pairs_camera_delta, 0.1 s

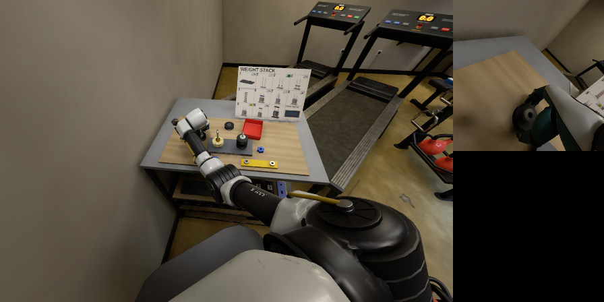R -145 -87 847, 0 65 76, -7 -76 65, 50, tips 15 14 124, 24 79 125, 6 79 126, -10 42 56, -22 42 51. Base. Head -28 49. Camera 1506, 0 -64 -77

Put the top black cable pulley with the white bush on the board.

position x=+0 y=+1 z=+2 rotation rx=+0.2 ry=+0.0 rz=+0.1 grip=-15 thumb thumb_x=+0 thumb_y=+22 thumb_z=-4 index index_x=-1 index_y=-11 index_z=-1 middle middle_x=+0 middle_y=-12 middle_z=-3 ring ring_x=+0 ring_y=+0 ring_z=+0 little little_x=+0 little_y=+0 little_z=+0 | base forward=+0 left=+0 turn_left=+0.0
